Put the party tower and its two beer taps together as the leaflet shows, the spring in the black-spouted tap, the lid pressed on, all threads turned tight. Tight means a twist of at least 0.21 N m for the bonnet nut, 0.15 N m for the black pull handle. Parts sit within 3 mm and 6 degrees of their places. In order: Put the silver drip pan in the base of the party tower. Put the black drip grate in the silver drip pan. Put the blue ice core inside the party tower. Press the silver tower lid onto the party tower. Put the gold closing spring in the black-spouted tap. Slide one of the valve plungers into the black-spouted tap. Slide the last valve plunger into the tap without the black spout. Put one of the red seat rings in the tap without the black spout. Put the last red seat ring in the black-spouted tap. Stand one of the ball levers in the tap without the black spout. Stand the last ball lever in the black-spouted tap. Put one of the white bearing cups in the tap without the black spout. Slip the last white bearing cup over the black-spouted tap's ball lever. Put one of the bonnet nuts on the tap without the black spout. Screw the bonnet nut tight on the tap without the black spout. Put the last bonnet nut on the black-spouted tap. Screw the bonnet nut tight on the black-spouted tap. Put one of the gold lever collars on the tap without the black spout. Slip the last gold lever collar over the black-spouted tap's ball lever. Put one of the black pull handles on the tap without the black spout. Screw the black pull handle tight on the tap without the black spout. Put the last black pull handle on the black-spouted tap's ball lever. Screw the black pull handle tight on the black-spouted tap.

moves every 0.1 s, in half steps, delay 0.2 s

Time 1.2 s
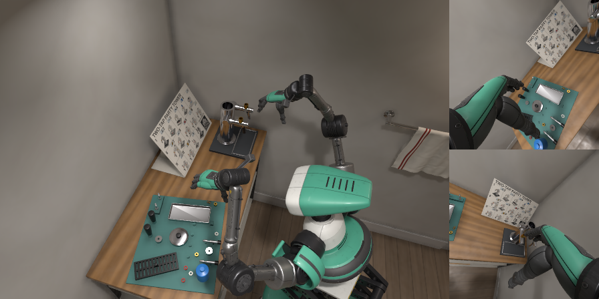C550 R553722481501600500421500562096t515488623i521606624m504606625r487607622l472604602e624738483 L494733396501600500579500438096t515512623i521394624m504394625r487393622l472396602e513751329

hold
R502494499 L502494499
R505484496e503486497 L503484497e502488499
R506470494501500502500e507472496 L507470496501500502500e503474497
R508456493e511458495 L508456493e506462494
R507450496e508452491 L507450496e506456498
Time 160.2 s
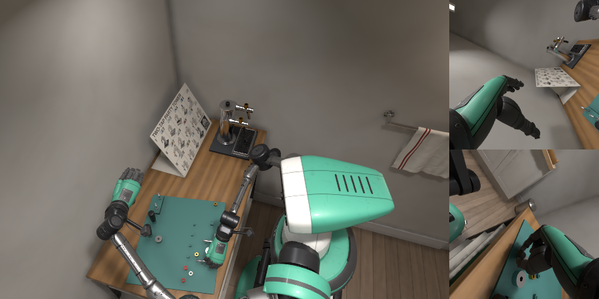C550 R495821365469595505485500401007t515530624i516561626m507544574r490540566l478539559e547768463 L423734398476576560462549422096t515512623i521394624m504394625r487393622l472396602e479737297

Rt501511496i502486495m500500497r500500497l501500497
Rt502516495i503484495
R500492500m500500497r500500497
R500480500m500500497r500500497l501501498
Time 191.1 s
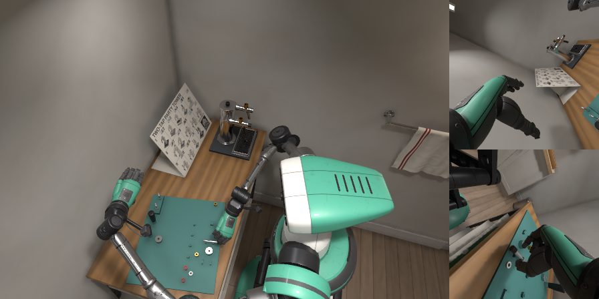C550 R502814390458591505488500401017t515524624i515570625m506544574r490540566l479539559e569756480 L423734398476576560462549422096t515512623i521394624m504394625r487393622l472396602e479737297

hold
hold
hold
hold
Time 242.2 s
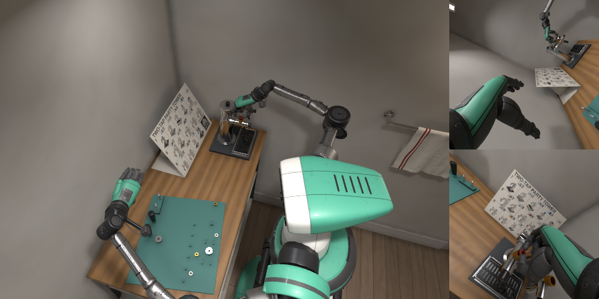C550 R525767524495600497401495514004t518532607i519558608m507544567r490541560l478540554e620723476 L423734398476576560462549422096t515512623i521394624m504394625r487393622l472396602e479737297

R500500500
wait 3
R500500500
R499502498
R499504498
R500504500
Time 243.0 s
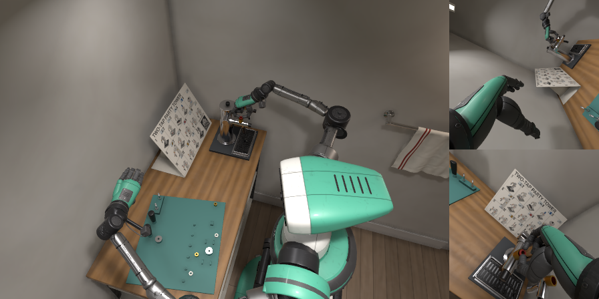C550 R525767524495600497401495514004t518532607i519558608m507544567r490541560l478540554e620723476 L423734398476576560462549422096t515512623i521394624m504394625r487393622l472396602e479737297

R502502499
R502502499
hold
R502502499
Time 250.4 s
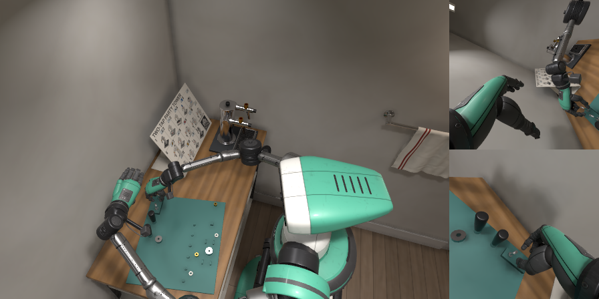C550 R429804428500600500400500496010t515529624i515564626m506544575r490540566l478539559e533755459 L423734398476576560462549422096t515512623i521394624m504394625r487393622l472396602e479737297

R497524499
R500520500
R501512502
R500506500
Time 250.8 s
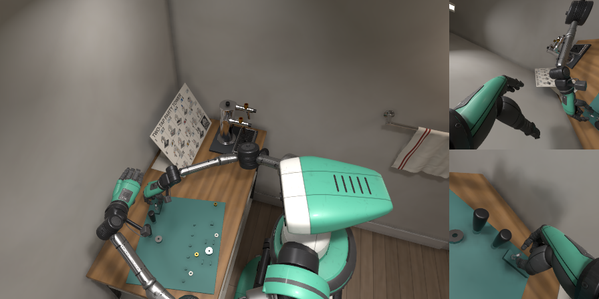C550 R427809427500600500400500496010t515529624i515564626m506544575r490540566l478539559e532757456 L423734398476576560462549422096t515512623i521394624m504394625r487393622l472396602e479737297

hold
hold
hold
hold
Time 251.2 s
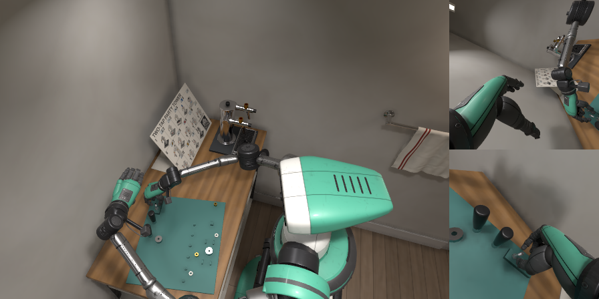C550 R427812427500600500400500496010t515529624i515564626m506544575r490540566l478539559e532758456 L423734398476576560462549422096t515512623i521394624m504394625r487393622l472396602e479737297

hold
Rt500505500i500495500
hold
Rt500505500i501494500
Rt500504500i501494500
Rt500504500i501494500
Rt500504500i501494500
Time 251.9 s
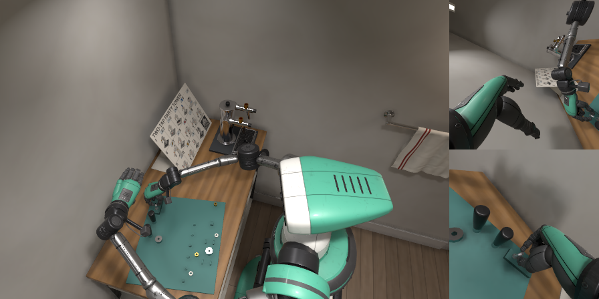C550 R427812427500600500400500496003t515533624i516560626m506544575r490540566l478539559e532758456 L423734398476576560462549422096t515512623i521394624m504394625r487393622l472396602e479737297

Ri501494499
Rt500504499m500500499
Rt501508497i501492497m500500497r500500497l501500497
Rt501509497i501493497
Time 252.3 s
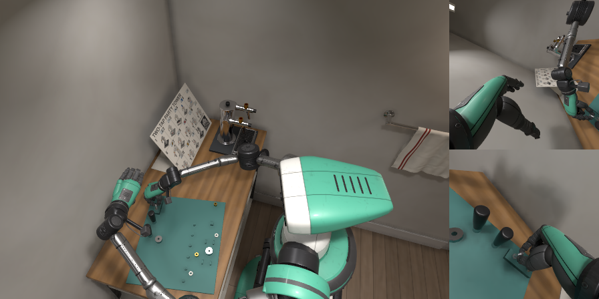C550 R427812427500600500400500496000t515536625i517555626m506544575r490540566l478539559e532758456 L423734398476576560462549422096t515512623i521394624m504394625r487393622l472396602e479737297

R500492500t501511497i501491497m500500497r500500497
R502480499t501510497m500500497r500500497l501501497
R500470500i501490497m500500497r500500497
R500470500
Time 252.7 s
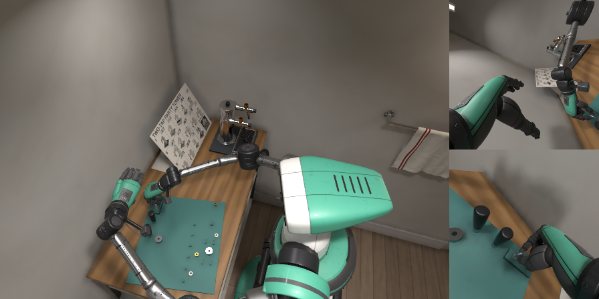C550 R427812427500600500400500496000t515537624i516554626m506544572r490540563l479539557e532758456 L423734398476576560462549422096t515512623i521394624m504394625r487393622l472396602e479737297

R500478500m500500497r500500497l500500498
R502488499
hold
Rm500500497r499501498l500501499
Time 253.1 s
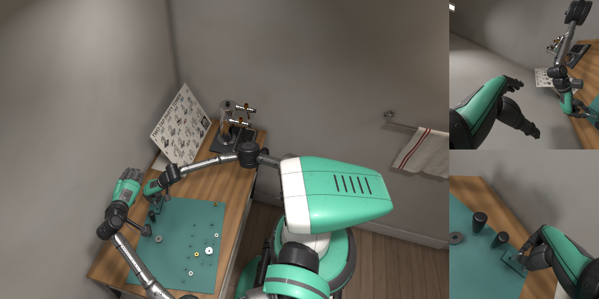C550 R427806427500600500400500496000t515537624i516555626m506544568r490540560l479540554e531756457 L423734398476576560462549422096t515512623i521394624m504394625r487393622l472396602e479737297

hold
R507494508
R520484523
R537470545m500501499r500502499l500501499
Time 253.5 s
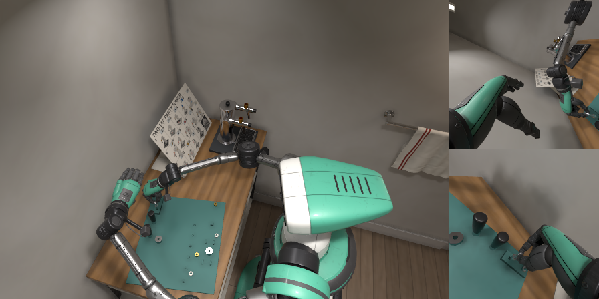C550 R427806427500600500400500496000t515537624i516555626m506544565r490541557l478541552e532756457 L423734398476576560462549422096t515512623i521394624m504394625r487393622l472396602e479737297

R552458561501502502500e554482561
R562452573
R568450577500504500500
R568448577498504501500
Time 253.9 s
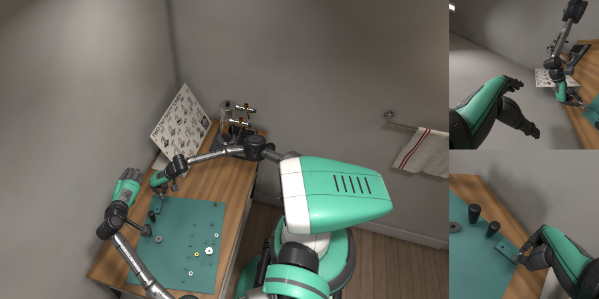C550 R435799437499600500400499497000t515537624i516555626m506545564r490542557l478542551e538754465 L423734398476576560462549422096t515512623i521394624m504394625r487393622l472396602e479737297

R566448578
R566448578500502500500
R566448578500502500500
R566446578500502500500
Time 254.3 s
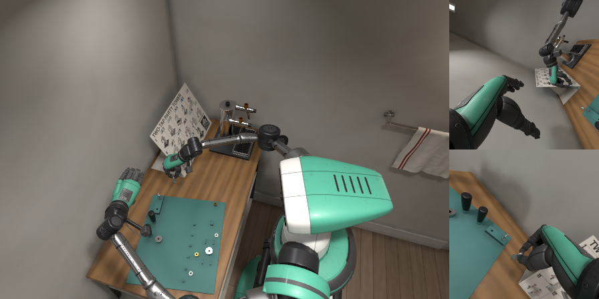C550 R449789453498600500400498499000t515537624i516555626m506545564r490543556l478542551e554750476 L423734398476576560462549422096t515512623i521394624m504394625r487393622l472396602e479737297

R567448580498504501500e573464528
R566448578
R566448578500502500500
R566448578500502500500
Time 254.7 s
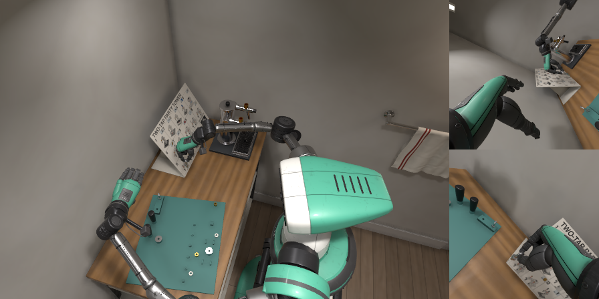C550 R462779469497600500400497502000t515537624i516555626m506545564r490543556l478542551e569744483 L423734398476576560462549422096t515512623i521394624m504394625r487393622l472396602e479737297

R566448578500504500500
R566450578
R566450578500502500500
R566448578499502503500
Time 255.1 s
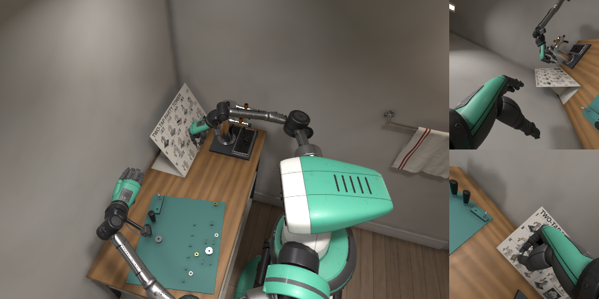C550 R476768485496600500400496504000t515537624i516555626m506545564r490543556l478542551e583738486 L423734398476576560462549422096t515512623i521394624m504394625r487393622l472396602e479737297

R566448578499504503500
R567450580
R568454577500502500500
R568456579500504500500
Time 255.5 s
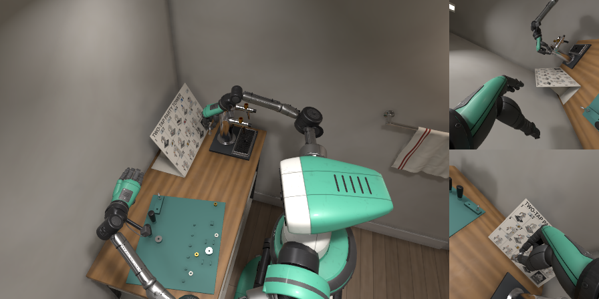C550 R489758501495600499400495506000t515537624i516555626m506545564r490543556l478542551e595732485 L423734398476576560462549422096t515512623i521394624m504394625r487393622l472396602e479737297

R569458581
R571462581500502500500
R571468581501502502500
R573472582501504502500
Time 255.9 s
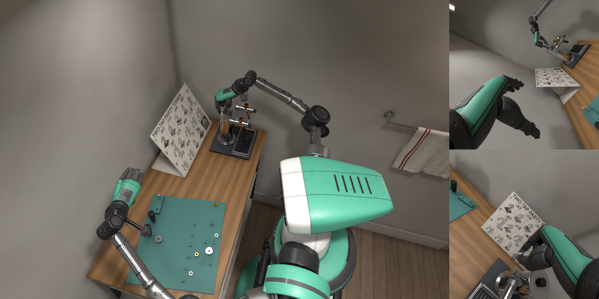C550 R504749518494600499400494508000t515537624i516555626m506545564r490543556l478542551e601729484 L423734398476576560462549422096t515512623i521394624m504394625r487393622l472396602e479737297

R574478584500504500500
R576484583500504500500
R575494581
R569506575500502500500
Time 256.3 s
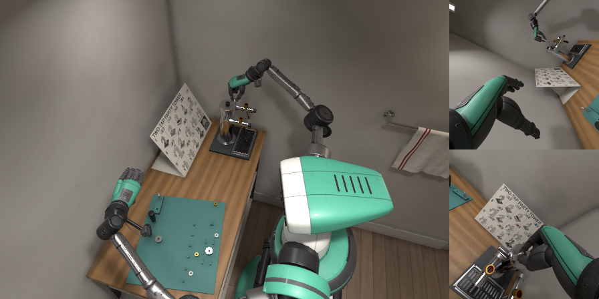C550 R519743535493600499401493510000t515537624i516554626m506545564r490543556l478542551e604728483 L423734398476576560462549422096t515512623i521394624m504394625r487393622l472396602e479737297

R556518560500502500500
R537524539
R520526519
R506524506
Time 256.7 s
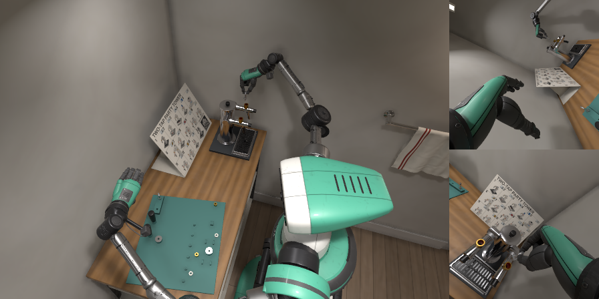C550 R532745549492600499401492511000t515537624i516554626m506545564r490543556l478542551e602728484 L423734398476576560462549422096t515512623i521394624m504394625r487393622l472396602e479737297

R500516500
hold
hold
hold
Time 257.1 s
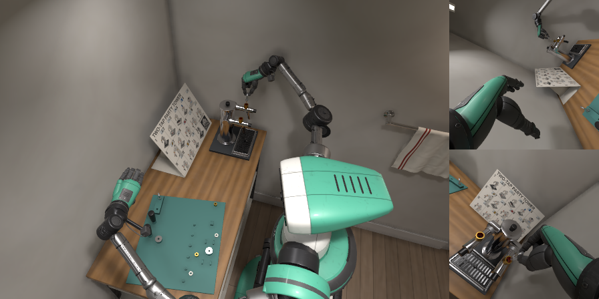C550 R533749550492600500401492512000t515537624i516554626m506545564r490543556l478542551e603728483 L423734398476576560462549422096t515512623i521394624m504394625r487393622l472396602e479737297

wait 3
R501502497
R501504497
R501504497
R499504498
R499504498
